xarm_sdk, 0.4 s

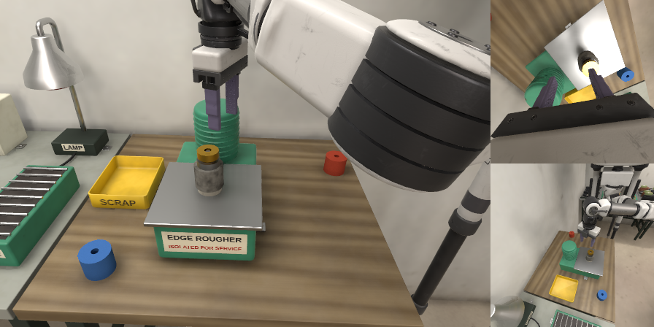R 678 -114 241, -1 -1 -100, 36 93 -1, 60. Base. Camera 636 405 480, 0 -84 -55, -100 -1 2
arm.set_servo_cartesian([678.0, -114.0, 241.0, -179.6, -0.2, 158.9])
arm.set_gripper_position(466)
base.move(0.0, 0.0, 0.0)

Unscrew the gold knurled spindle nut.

arm.set_servo_cartesian([702.7, -87.5, 218.4, -179.9, 0.1, 156.9])
base.move(-0.1, 0.1, 0.0)
